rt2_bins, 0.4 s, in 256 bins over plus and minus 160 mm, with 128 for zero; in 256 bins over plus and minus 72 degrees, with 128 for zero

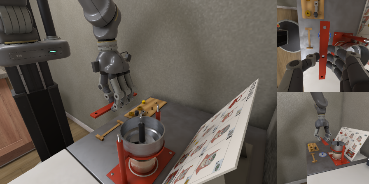R 534 170 188, 4 0 -100, 99 17 4, 20, tips 0 -21 174, 30 22 177, 0 22 178, -30 22 177. Base. Camera 943 -73 426, -69 59 -41, 67 74 -5

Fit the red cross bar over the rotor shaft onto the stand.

0 196 123 163 128 128 126 247 128 128 128 128 128 128 128 128 128 128 128 128 128 128 128
